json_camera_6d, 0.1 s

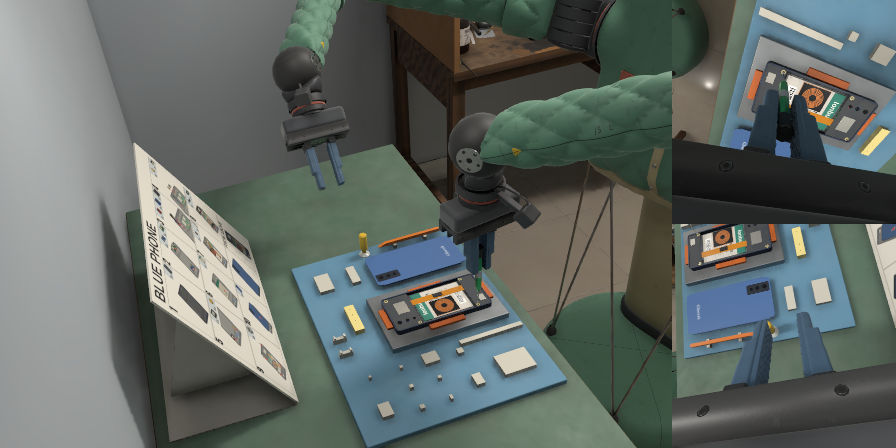R -10 -77 1229, 29 95 -13, -95 26 -19, 24. L 219 59 1075, 10 79 60, -89 34 -29, 12. Camera 829, -10 -80 -60
{"right": {"position": [-0.010, -0.077, 1.229], "rotation": [0.146, -0.178, -0.973, -0.946, 0.261, -0.190], "gripper": 0.024}, "left": {"position": [0.219, 0.059, 1.075], "rotation": [0.436, 0.504, -0.746, -0.894, 0.339, -0.293], "gripper": 0.012}}

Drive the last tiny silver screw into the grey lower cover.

{"right": {"position": [-0.010, -0.077, 1.229], "rotation": [0.147, -0.177, -0.973, -0.946, 0.261, -0.191], "gripper": 0.024}, "left": {"position": [0.219, 0.059, 1.075], "rotation": [0.436, 0.504, -0.746, -0.894, 0.339, -0.294], "gripper": 0.000}}
